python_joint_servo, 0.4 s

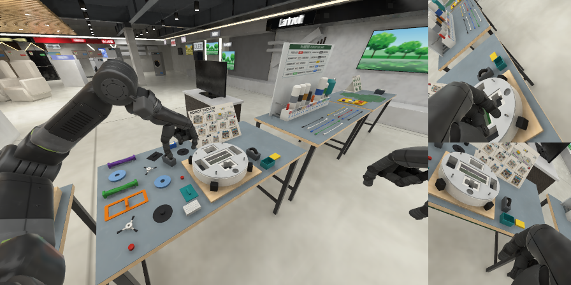R joints -10 121 32 119 121 -54 8, 379 -240 1203, -1 0 -100, 82 57 0, 40, tips 15 9 124, 15 84 126, 6 44 74, -10 40 66, -21 39 60. L joints 90 66 -50 120 97 -90 20, 378 239 1202, 0 0 -100, -82 57 0, 40, tips 15 -9 125, 15 -84 125, 6 -44 74, -10 -40 66, -21 -39 60. Torso joints 333. Base. Head 20 31. Camera 83 28 1447, 79 29 -53, 34 -94 -1
right.servo_j([-0.174, 2.112, 0.564, 2.084, 2.116, -0.937, 0.139])
right.gripper.move(0.040)
right.move_thumb(0.015, 0.009, 0.124)
right.move_index(0.015, 0.084, 0.126)
right.move_middle(0.006, 0.044, 0.074)
right.move_ring(-0.010, 0.040, 0.066)
right.move_little(-0.021, 0.039, 0.060)
left.servo_j([1.564, 1.158, -0.865, 2.090, 1.692, -1.563, 0.357])
left.gripper.move(0.040)
left.move_thumb(0.015, -0.009, 0.125)
left.move_index(0.015, -0.084, 0.125)
left.move_middle(0.006, -0.044, 0.074)
left.move_ring(-0.010, -0.040, 0.066)
left.move_little(-0.021, -0.039, 0.060)
torso.move(0.333)
base.move(0.000, 0.000, 0.000)
head.move(0.349, 0.549)

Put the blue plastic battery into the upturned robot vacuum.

right.servo_j([-0.176, 2.116, 0.565, 2.084, 2.116, -0.935, 0.141])
right.move_middle(0.006, 0.043, 0.074)
right.move_ring(-0.010, 0.040, 0.067)
left.servo_j([1.563, 1.160, -0.865, 2.088, 1.693, -1.562, 0.354])
left.move_index(0.015, -0.084, 0.126)
left.move_middle(0.006, -0.043, 0.075)
base.move(0.106, 0.006, 0.259)
